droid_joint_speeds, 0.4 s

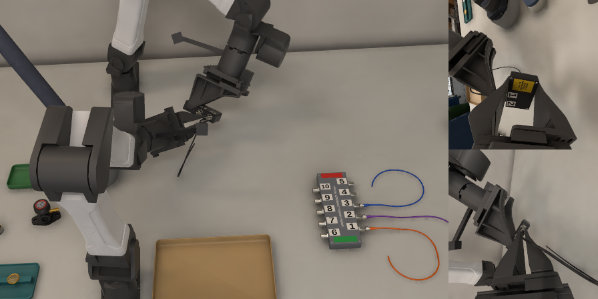R joints 79 -12 156 -26 120 -113, 243 13 117, 63 65 -42, 21 -66 -72, 7. L joints 30 19 99 77 53 -3, 230 87 102, -47 -42 -78, 31 74 -59, 49. Camera 226 -893 931, 4 71 -71, 99 -11 -4

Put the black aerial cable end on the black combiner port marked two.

[0.00, 0.10, 0.00, -0.12, 0.02, 0.00, 1.00, 0.00, 0.00, 0.00, 0.00, 0.00, 0.00, 0.48]
